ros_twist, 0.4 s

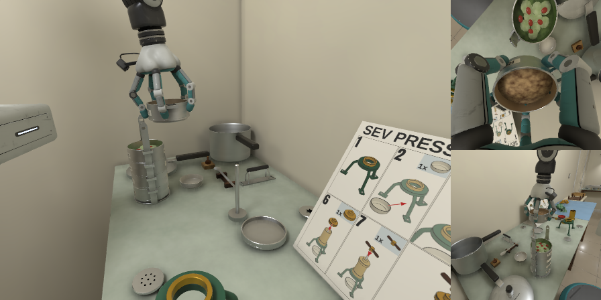R 385 318 281, 12 4 -99, 94 33 13, 97, tips 0 -58 147, 53 -18 147, 33 45 146, -33 45 146, -54 -18 146. Base. Camera 505 -295 373, 3 94 -33, 100 -4 -2

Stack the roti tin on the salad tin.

twist: {linear: {x: -0.147, y: 0.124, z: 0.031}, angular: {x: 0.00, y: 0.00, z: 0.00}}
gripper: {position: 0.082}
thumb: {thumb_x: 0.000, thumb_y: 0.000, thumb_z: 0.000}
index: {index_x: 0.000, index_y: 0.000, index_z: 0.000}
middle: {middle_x: 0.000, middle_y: 0.000, middle_z: 0.000}
ring: {ring_x: 0.000, ring_y: 0.000, ring_z: 0.000}
little: {little_x: 0.000, little_y: 0.000, little_z: 0.000}
cmd_vel: {linear: {x: 0.000, y: 0.000}, angular: {z: 0.000}}
